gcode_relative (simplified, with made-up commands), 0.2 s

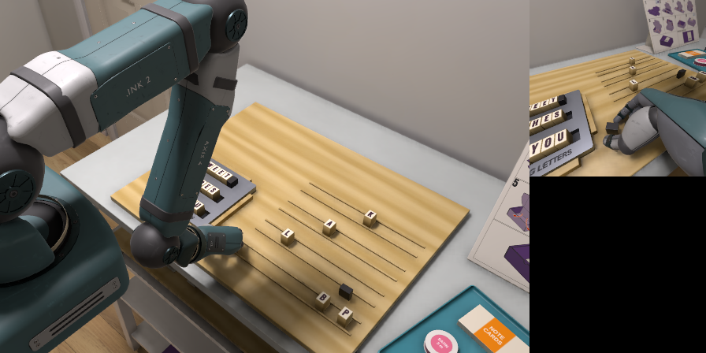R 403 54 833, 38 57 -73, 70 -69 -17, 15, tips 15 26 124, 15 68 125, 6 44 72. Base. Camera -41 -484 1627, 54 50 -68, 67 -74 -1

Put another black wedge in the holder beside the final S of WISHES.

G91 G1 X0.0 Y0.0 Z0.0 A0.0 B0.0 C0.0 S18.0
M100 (thumb) 0.0 1.5 0.9
M100 (index) 0.9 -0.8 0.4
